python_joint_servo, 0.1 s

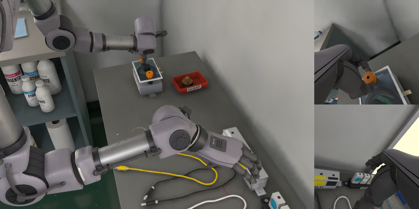R joints -7 3 105 159 50 -141, 494 -220 184, 30 -2 -95, 84 -47 27, 96, tips 15 -12 123, 26 105 124, 5 106 125, -16 106 122, -40 102 103. L joints 8 12 66 -26 -80 102, 409 482 98, -1 0 -100, 14 -99 0, 11, tips 14 -28 124, 22 -65 125, 5 -43 72, -11 -40 64, -27 -37 57. Torso joints 761. Base. Camera 207 -662 838, 16 73 -66, 97 -26 -5
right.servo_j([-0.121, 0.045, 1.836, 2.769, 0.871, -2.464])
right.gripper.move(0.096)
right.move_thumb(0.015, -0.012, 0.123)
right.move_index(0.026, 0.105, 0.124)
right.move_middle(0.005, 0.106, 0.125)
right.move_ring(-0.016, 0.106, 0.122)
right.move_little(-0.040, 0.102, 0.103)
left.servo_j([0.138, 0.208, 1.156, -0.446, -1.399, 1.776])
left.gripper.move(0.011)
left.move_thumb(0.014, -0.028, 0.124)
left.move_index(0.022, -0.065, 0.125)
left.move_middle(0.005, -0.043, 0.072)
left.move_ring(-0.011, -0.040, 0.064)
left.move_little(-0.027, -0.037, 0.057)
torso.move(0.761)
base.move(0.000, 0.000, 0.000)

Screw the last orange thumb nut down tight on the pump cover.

right.servo_j([-0.121, 0.044, 1.836, 2.768, 0.871, -2.464])
left.servo_j([-0.008, 0.261, 1.316, -0.389, -1.151, 1.418])
left.gripper.move(0.000)
left.move_thumb(0.017, -0.048, 0.118)
left.move_index(0.021, -0.045, 0.118)
left.move_middle(0.005, -0.043, 0.069)
left.move_ring(-0.011, -0.040, 0.061)
left.move_little(-0.027, -0.037, 0.055)
